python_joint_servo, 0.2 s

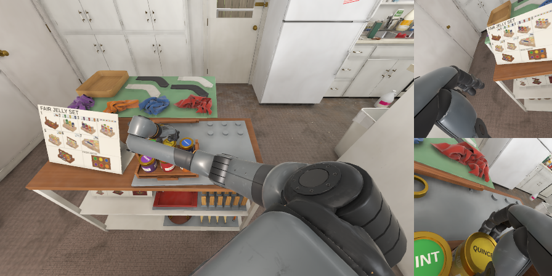R joints 42 12 -35 64 -2 -102 104, 656 -186 116, 1 0 -100, 31 -95 1, 61, tips 8 9 122, 27 85 125, 6 88 124, -13 42 57. L joints -3 65 43 133 77 -103 25, 414 422 445, 0 0 -100, -100 0 0, 96, tips 17 13 122, 29 -106 123, 6 -107 125, -18 -107 121. Torso joints 737. Base. Head -35 46. Camera 114 -45 693, 57 -40 -72, -57 -82 0
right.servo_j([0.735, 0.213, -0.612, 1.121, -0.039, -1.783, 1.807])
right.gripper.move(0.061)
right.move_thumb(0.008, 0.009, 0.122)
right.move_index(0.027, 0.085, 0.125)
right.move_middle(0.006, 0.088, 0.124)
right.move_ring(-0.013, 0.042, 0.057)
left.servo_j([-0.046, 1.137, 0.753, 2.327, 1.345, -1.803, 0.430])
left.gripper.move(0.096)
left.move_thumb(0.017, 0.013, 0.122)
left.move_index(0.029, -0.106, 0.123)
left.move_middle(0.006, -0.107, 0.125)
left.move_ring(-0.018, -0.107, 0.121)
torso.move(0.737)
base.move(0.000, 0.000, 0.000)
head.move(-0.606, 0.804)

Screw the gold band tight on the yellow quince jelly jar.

right.servo_j([0.738, 0.211, -0.613, 1.115, -0.038, -1.782, 1.809])
right.gripper.move(0.046)
right.move_thumb(0.019, 0.042, 0.117)
right.move_index(0.026, 0.069, 0.124)
right.move_middle(0.006, 0.069, 0.121)
left.servo_j([-0.043, 1.141, 0.750, 2.323, 1.346, -1.802, 0.431])
head.move(-0.605, 0.803)
